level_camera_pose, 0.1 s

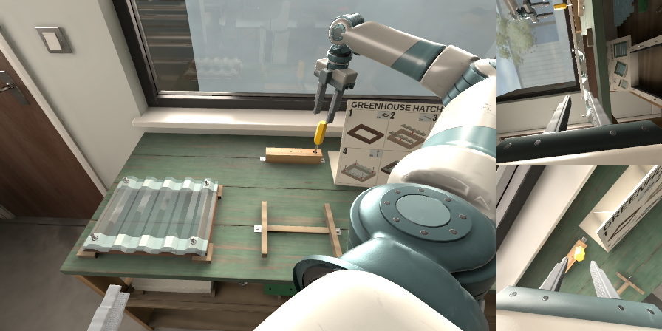R 258 425 688, -1 100 0, 44 1 -90, 55. L -297 576 170, 4 -1 100, 0 100 1, 40. Base. Head -45 44. Camera 644, 0 70 72, 100 0 0
R564606422499600500544501410055 L426644293504499600500600501040 B500500500 E500500

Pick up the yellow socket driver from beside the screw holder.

R566609423500600501545501411055
